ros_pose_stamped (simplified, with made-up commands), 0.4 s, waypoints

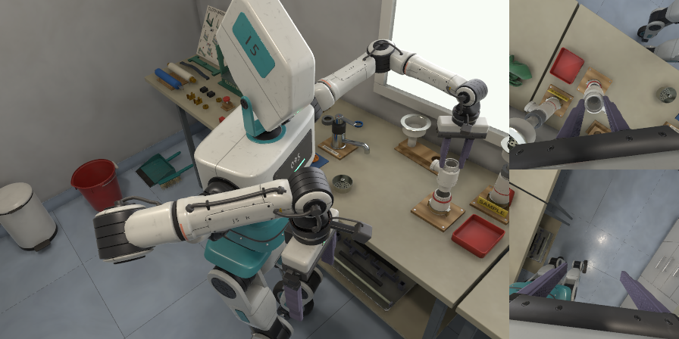R 336 -286 431, 0 0 -100, 0 -100 0, 128. L 472 416 231, 0 0 -100, -94 -34 0, 44. Base. Camera 535 -670 1133, -46 59 -67, 84 53 -11
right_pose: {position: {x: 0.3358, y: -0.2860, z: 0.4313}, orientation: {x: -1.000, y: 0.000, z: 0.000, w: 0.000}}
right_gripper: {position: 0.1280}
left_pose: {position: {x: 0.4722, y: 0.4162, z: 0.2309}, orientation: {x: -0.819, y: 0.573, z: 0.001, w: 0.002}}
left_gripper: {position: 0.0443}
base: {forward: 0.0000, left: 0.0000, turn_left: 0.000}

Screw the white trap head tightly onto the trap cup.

right_pose: {position: {x: 0.3357, y: -0.2860, z: 0.4313}, orientation: {x: -1.000, y: 0.000, z: 0.000, w: 0.000}}
left_pose: {position: {x: 0.4724, y: 0.4153, z: 0.2269}, orientation: {x: -0.837, y: 0.548, z: -0.002, w: -0.001}}
left_gripper: {position: 0.0384}
base: {forward: -0.0001, left: 0.0000, turn_left: 0.000}
